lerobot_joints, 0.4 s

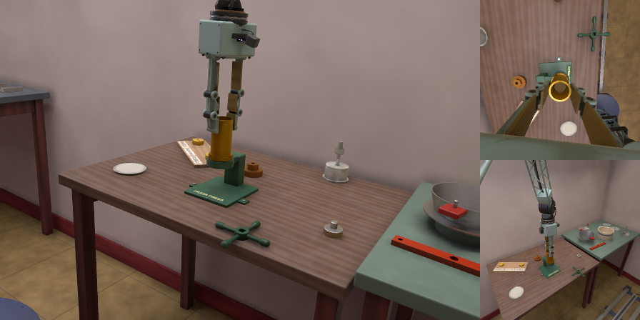R joints 57 44 110 0 26 49, 423 -611 961, 0 0 -100, -96 27 0, 52. Torso joints 238. Camera -471 -1132 1198, 84 44 -31, 48 -87 7
{"j1.pos": 57.2, "j2.pos": 43.9, "j3.pos": 110.4, "j4.pos": -0.3, "j5.pos": 25.8, "j6.pos": 48.7, "grip.pos": 30, "t1.pos": 238.3}

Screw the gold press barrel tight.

{"j1.pos": 57.3, "j2.pos": 43.9, "j3.pos": 110.4, "j4.pos": -0.1, "j5.pos": 25.9, "j6.pos": 85.3, "grip.pos": 25, "t1.pos": 238.4}
